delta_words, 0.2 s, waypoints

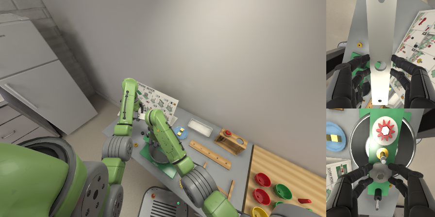R -37 665 304, 0 100 1, -47 1 -88, 33, tips 19 -24 146, 18 24 146, -18 25 146, -18 -26 146. L -175 601 461, 0 100 0, 21 0 98, 44, tips 19 29 146, 18 -30 146, -18 -30 146, -18 30 146. Base. Camera 826, 0 75 66, 100 0 0

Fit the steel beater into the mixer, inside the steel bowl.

R down 4 close 15t499516494i503481494m502477492r502519494 L right 0 tipaway 1 close 15t500479493i498530489m498531489r498469488 B500500500
